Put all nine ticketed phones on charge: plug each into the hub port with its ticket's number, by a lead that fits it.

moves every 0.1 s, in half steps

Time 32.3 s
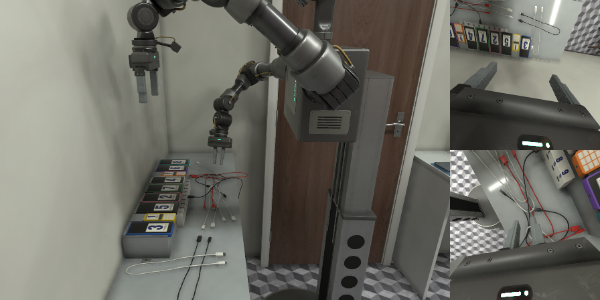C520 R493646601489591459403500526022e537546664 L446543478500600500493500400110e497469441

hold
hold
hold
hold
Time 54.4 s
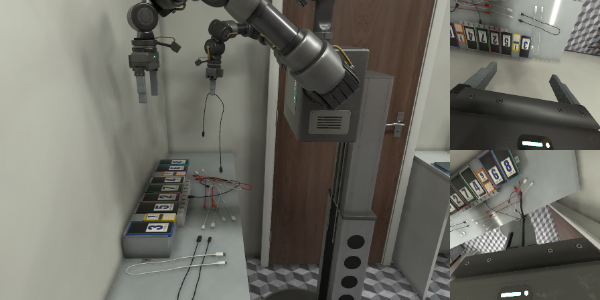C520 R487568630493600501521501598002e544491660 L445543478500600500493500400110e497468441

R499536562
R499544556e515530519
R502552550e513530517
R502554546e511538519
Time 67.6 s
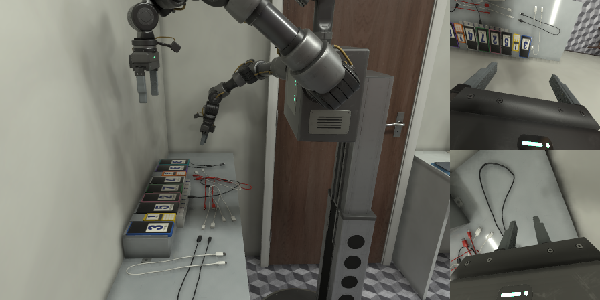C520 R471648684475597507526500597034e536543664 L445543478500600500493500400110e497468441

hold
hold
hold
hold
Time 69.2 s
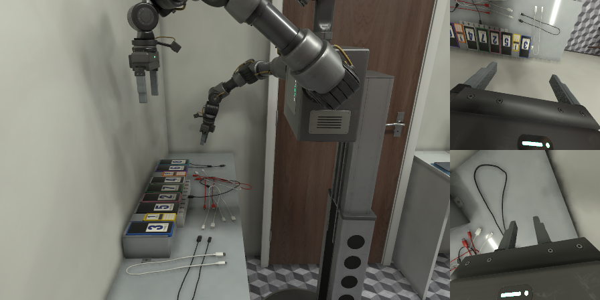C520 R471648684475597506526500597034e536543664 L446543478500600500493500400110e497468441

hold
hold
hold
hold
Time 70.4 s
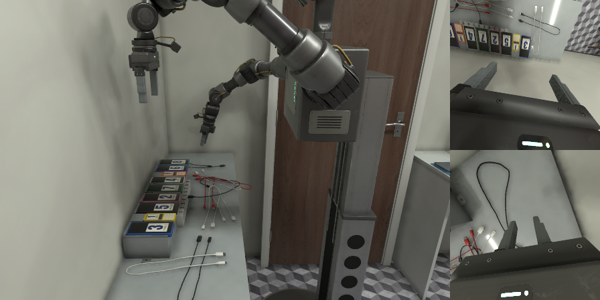C520 R471648679474596507524500597034e538543665 L445543478500600500493500400110e497468441

R508500410502494508500
R509500400502492510500
R509500396502492510500
R507500396502492508500
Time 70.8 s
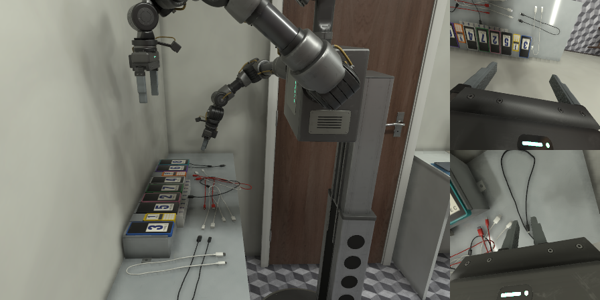C520 R472648659467594507519500598025e542543667 L446543478500600500493500400110e497468441

R507502398500492508500
R507502398500492510500
R509502398502492510500e480512489
R509502396502492510500e471512485
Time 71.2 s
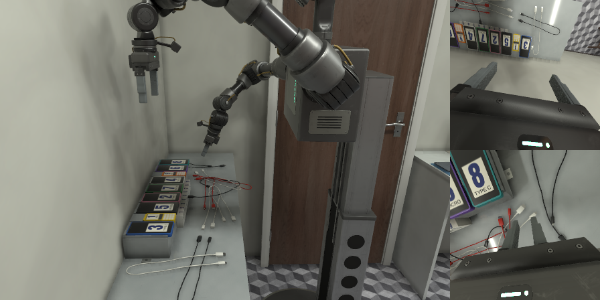C520 R474649637460592506514500599025e539545665 L446543478500600500493500400110e497468441

R507508400500492508500
R506524414500492508500
R505542432500492510500
R504554462500494508500
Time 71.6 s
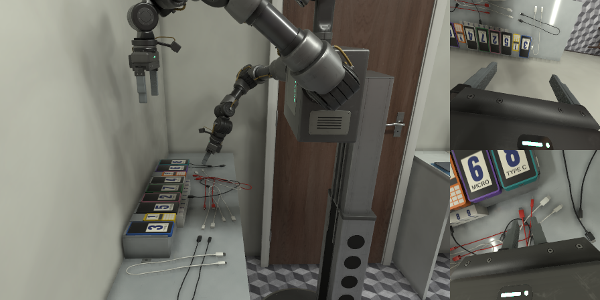C520 R475653619454589504508500600025e533551661 L445543478500600500493500400110e497469441

R501556488500494506500
R500548500500496506500
R500536500
R500518500500498502500
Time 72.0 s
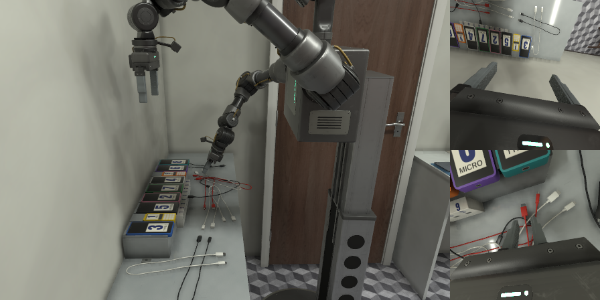C520 R475664617451587502506500600025e533559658 L446543478500600500493500400110e497469441

hold
hold
hold
R482512501500504500496
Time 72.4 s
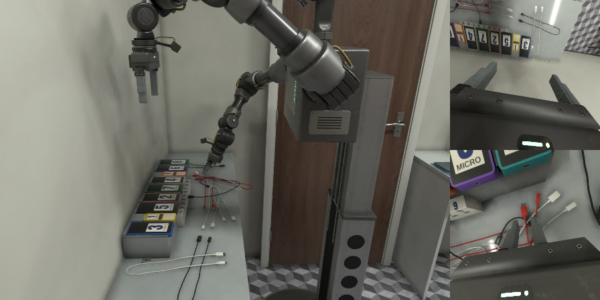C520 R475664617450587502505500600025e533559658 L445543478500600500493500400110e497469441

R466522500500506502500
R458528498500508500500
R462528500502508500500
R478528501e479516477
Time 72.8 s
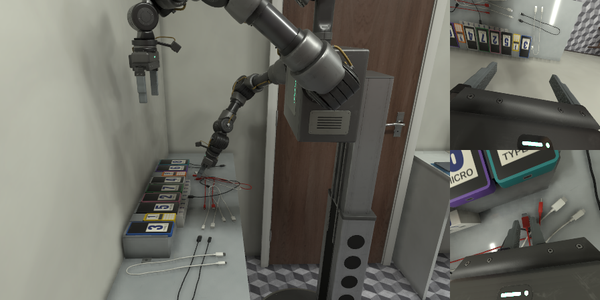C520 R467670617450587505510500600021e528563653 L445543478500600500493500400110e497469441

R496526500e489512485
R506512500
R508500500
R506496500
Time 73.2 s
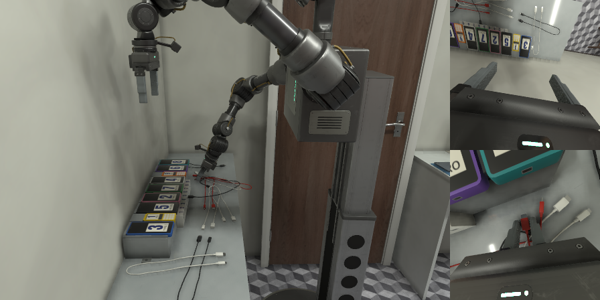C520 R467673617450587505510500599021e526565651 L446543478500600500493500400110e497468441

hold
hold
R500498498500500500497
R500498500500500500496
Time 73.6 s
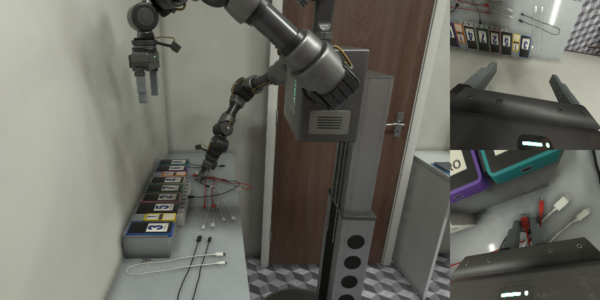C520 R467673617450587505510500599021e527565651 L445543478500600500493500400110e497468441

hold
R500500500500500500497
hold
hold
hold
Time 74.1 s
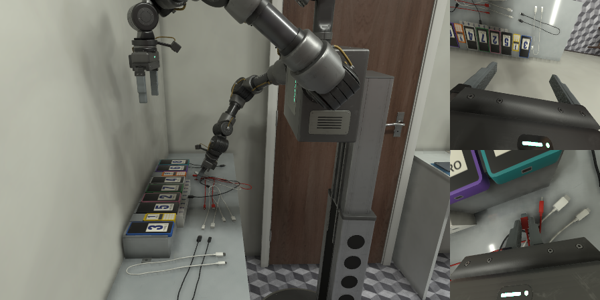C520 R467673617450586506510500599016e527565651 L446543478500600500493500400110e497468441

hold
R502504500
R502506500
R500508500
R500510500
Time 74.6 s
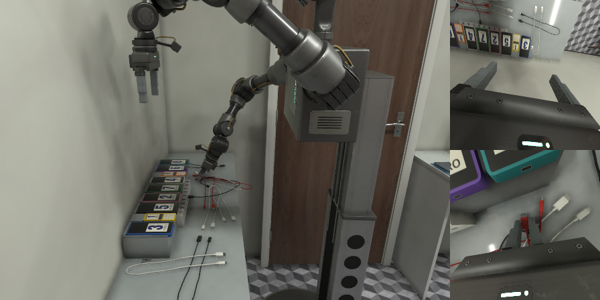C520 R468673617450586506510500599016e527565651 L446543478500600500493500400110e497468441

R500510500
hold
hold
R500502500
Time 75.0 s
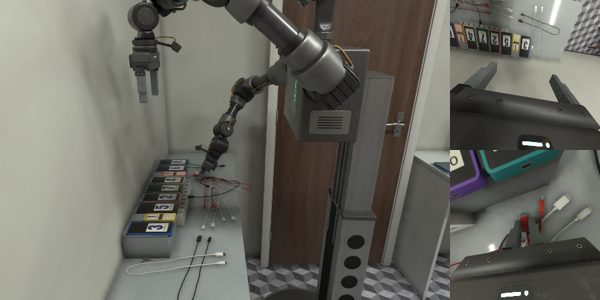C520 R468673617450586505510500599016e527566651 L446543478500600500493500400110e497468441

hold
hold
hold
R500502500500500500492
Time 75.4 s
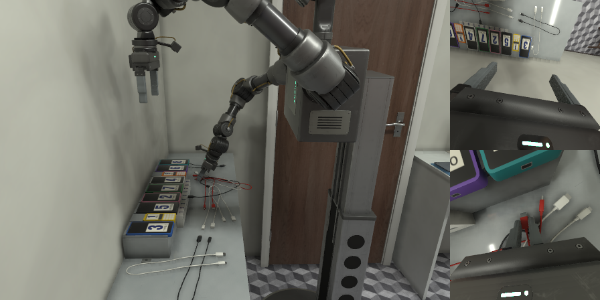C520 R468673617450586505510500599016e527565651 L446543478500600500493500400110e497469441

R500502500500500500492
R500502500500500500492
hold
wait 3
R500476502
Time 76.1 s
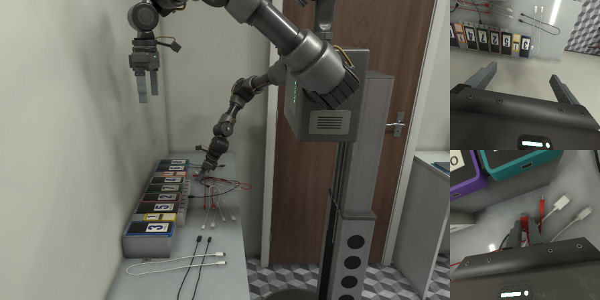C520 R468673617450587505510500599015e527566651 L446543478500600500493500400110e497468441

R500446502
R498420500500498500500
R502408492500496498500
R514420465500494496500
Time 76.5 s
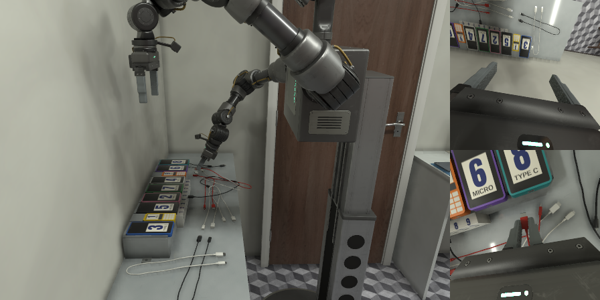C520 R468656616450587504509500600015e529557657 L446543478500600500493500400110e497468441

R525444437498494494500e476470493
R532480415498494492500
R536510406500494490500
R537528400500494490500
